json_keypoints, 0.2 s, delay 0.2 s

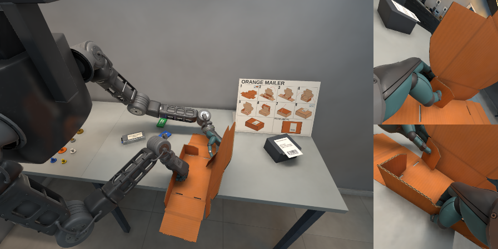R 396 69 864, -23 11 -97, 97 -11 -24, 0, tips 15 38 122, 19 50 122, 4 51 121, -12 50 119. L 563 158 900, -22 -92 -33, -97 16 19, 19, tips 16 -36 121, 21 -68 124, 4 -71 124, -12 -76 122. Base. Camera 505 -424 1607, -9 75 -66, 99 10 -2
{"right": {"points": [423.3, 56.1, 980.0, 386.3, 70.0, 866.3, 405.6, 67.9, 861.5], "thumb": [15.2, 38.1, 122.3], "index": [18.6, 50.0, 121.9], "middle": [4.5, 50.8, 121.1], "ring": [-11.8, 49.9, 119.5]}, "left": {"points": [589.2, 267.5, 940.4, 544.1, 160.7, 903.9, 581.3, 154.4, 896.6], "thumb": [15.9, -36.1, 120.8], "index": [20.8, -67.8, 124.0], "middle": [4.2, -71.4, 123.7], "ring": [-12.1, -76.4, 122.0]}, "base": [0.0, 0.0, 0.000]}

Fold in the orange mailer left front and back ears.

{"right": {"points": [421.3, 53.9, 968.1, 383.0, 66.5, 854.7, 402.3, 64.3, 849.7], "thumb": [20.1, 71.8, 103.6], "index": [19.8, 36.9, 115.5], "middle": [4.7, 47.5, 119.7], "ring": [-11.8, 47.8, 118.3]}, "left": {"points": [586.7, 256.8, 939.4, 534.3, 151.3, 904.4, 585.9, 142.5, 894.3], "thumb": [15.0, -25.7, 123.7], "index": [20.8, -71.2, 125.3], "middle": [4.2, -69.3, 125.5], "ring": [-12.1, -67.6, 122.1]}}
